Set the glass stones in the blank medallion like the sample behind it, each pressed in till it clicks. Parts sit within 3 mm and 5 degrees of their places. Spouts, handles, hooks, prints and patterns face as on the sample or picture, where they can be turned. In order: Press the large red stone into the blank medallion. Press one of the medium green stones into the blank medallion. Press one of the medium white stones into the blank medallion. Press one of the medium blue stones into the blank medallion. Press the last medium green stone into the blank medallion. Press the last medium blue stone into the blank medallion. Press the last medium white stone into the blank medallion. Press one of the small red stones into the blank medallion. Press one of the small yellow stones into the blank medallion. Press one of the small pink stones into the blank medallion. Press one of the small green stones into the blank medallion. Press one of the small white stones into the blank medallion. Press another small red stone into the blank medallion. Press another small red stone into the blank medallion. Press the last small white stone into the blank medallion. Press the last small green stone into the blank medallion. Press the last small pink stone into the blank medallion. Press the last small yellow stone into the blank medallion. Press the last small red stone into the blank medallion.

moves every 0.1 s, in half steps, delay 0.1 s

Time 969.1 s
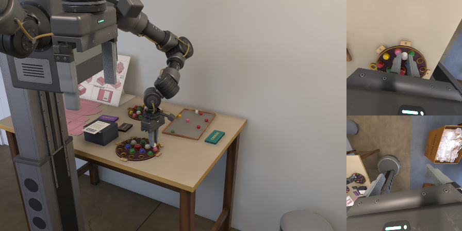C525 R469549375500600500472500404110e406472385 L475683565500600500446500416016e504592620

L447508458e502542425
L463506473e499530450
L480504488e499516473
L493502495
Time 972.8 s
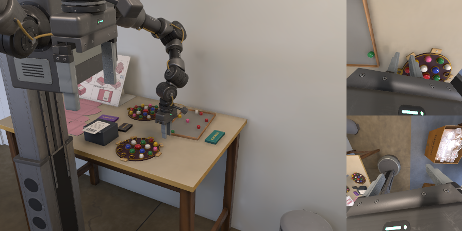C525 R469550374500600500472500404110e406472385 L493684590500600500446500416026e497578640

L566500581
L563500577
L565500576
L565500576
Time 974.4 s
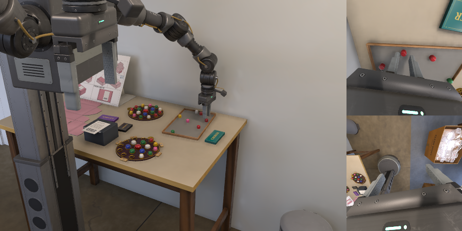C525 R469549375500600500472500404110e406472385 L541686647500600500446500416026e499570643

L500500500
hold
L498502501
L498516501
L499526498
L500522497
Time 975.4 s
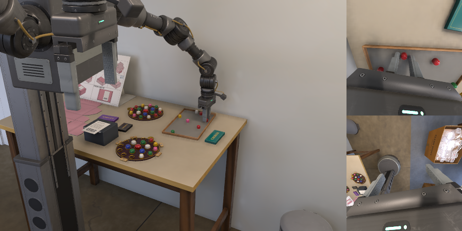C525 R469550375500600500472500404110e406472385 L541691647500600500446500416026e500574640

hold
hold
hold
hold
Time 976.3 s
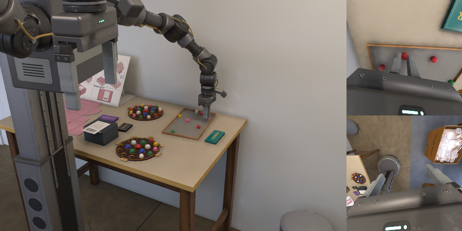C525 R469550375500600500472500404110e406472385 L541686646500600500447500416016e499570643

L433488431
L427494423
L425496421
L427496423
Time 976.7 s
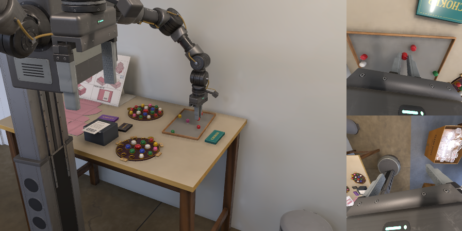C525 R469549375500600500472500404110e406472385 L527683632500600501446501416016e492565650

L425498421
L425498421
L424500423e507510492
L427500423e512518486
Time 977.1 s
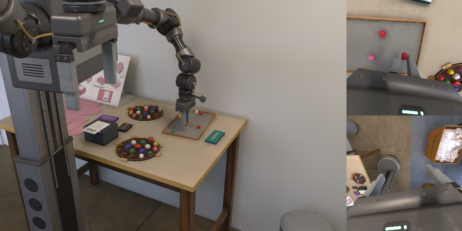C525 R469549375500600500472500404110e406472385 L511682615500600500446500416016e490566651

L428500422
L427500423
L425500424
L423502421
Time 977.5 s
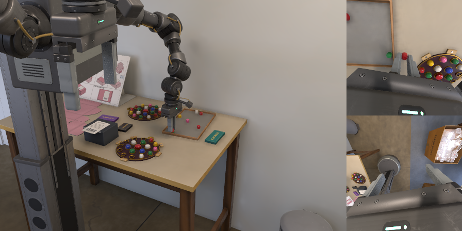C525 R469550375500600500472500404110e406472385 L494682598500600500447500416016e493572647

L425502421
L427502423
L427504423e529566421
L425504421e532570401
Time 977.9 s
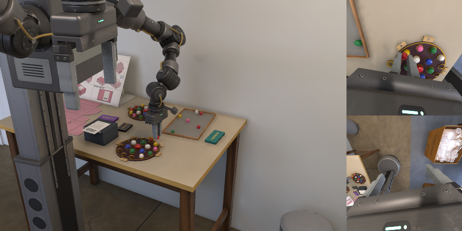C525 R469549375500600500472500404110e406472385 L478682582500600500446500416016e497584637

L428504422e527574385
L428506424e519576368
L437508435e516562365
L451506447e518540371
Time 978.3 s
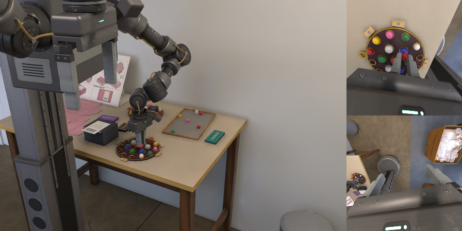C525 R469550375500600500472500404110e406472385 L462683565500600500446500416016e502600613

L468506466e516518404
L484506482e510506444
L492502493e504502476
Le501500494
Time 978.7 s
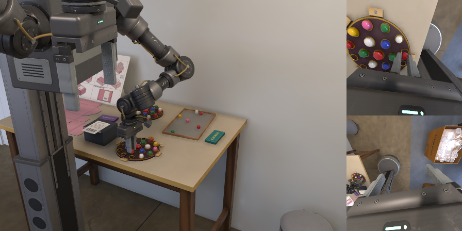C525 R469550374500600500472500404110e406472385 L454685556500600500446500416016e505606592

hold
hold
L498516501
L498532501
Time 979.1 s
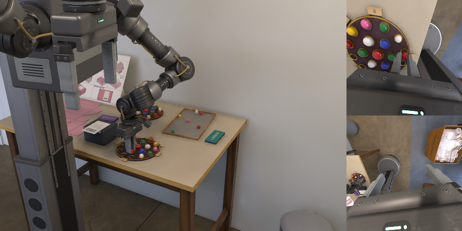C525 R469549375500600500472500404110e406472385 L454685556500600500446500416016e505606591

L501530502
L501522502
L500518500
L500516500
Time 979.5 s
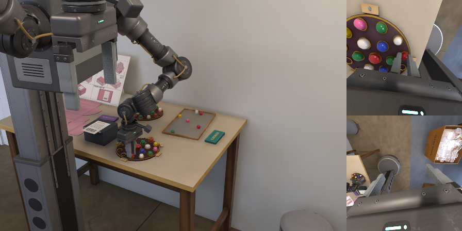C525 R469549375500600500472500404110e406472385 L454691556500600500446500416016e502607597

hold
hold
hold
hold
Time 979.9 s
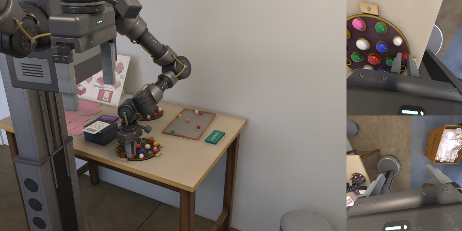C525 R468550374500600500472500404110e406472385 L454691556500600500446500416016e502607598

L500506500
L500500500500500500510
hold
hold
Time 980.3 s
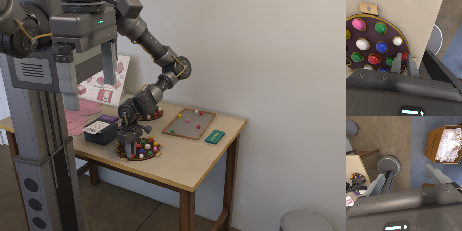C525 R469550375500600500472500404110e406472385 L454691556500600500446500416016e502607598

hold
hold
hold
hold
L498480501
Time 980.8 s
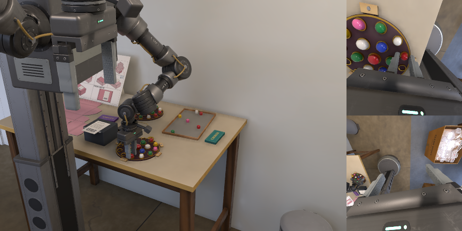C525 R469549375500600500472500404110e406472385 L454691556500600500446500416026e502607598

L505464506
L531470527
L556482552
L572490568
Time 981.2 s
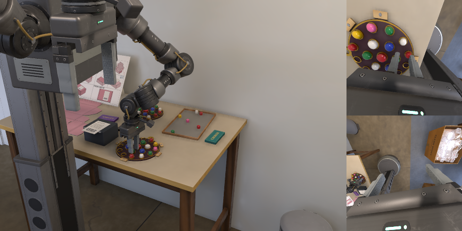C525 R469550374500600500472500404110e406472385 L458685560500600500446500416026e504604600

L581494577
L581496577
L579496575
L581496574
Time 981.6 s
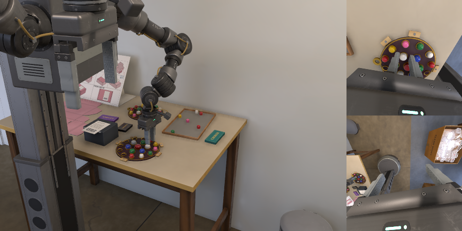C525 R469549375500600500472500404110e406472385 L475684577500600500446500416026e503588626

L578498573e483438562
L579500575
L581500577
L581502577
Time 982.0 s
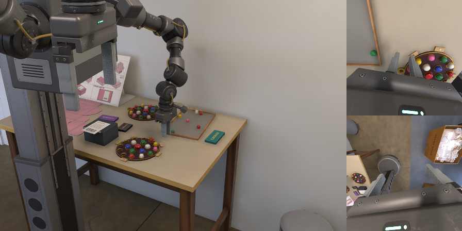C525 R469550374500600500472500404110e406472385 L492684593500600500446500416026e499575641

L579502575
L579502575
L579502575
L578504573
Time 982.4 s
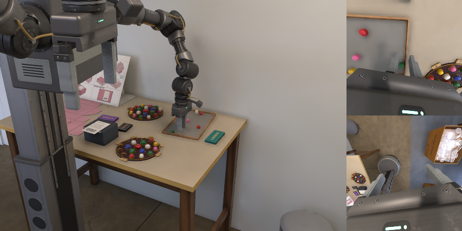C525 R469549375500600500472500404110e406472385 L510684609500600500446499416026e495568647

L577506572
L568508564e514496489
L554508549
L535506531
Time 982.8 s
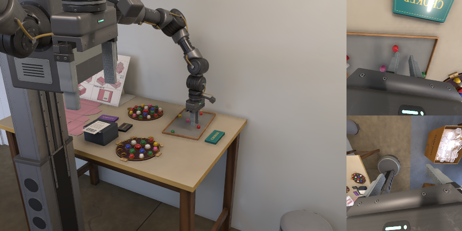C525 R469549375500600500472500404110e406472385 L526686624500600499446499416026e497566647

L516504518
L506500508
hold
hold
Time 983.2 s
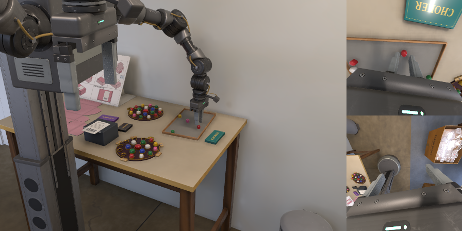C525 R469550375500600500472500404110e406472385 L530686627500600500446500416026e498566645

hold
L500516500
L498528501
L497524500
L500512500
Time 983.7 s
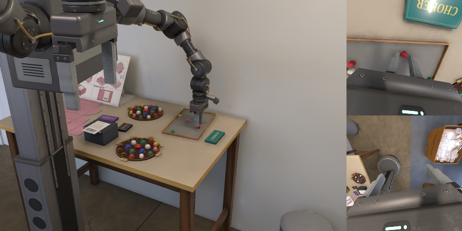C525 R469550375500600500472500404110e406472385 L529690627500600500446500416026e498569644

hold
hold
L500500500500500500474
hold
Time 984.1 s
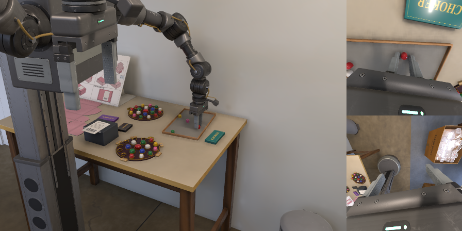C525 R469549375500600500472500404110e406472385 L529691627500600500446500416026e499570643

hold
hold
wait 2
L500476500
L493456495
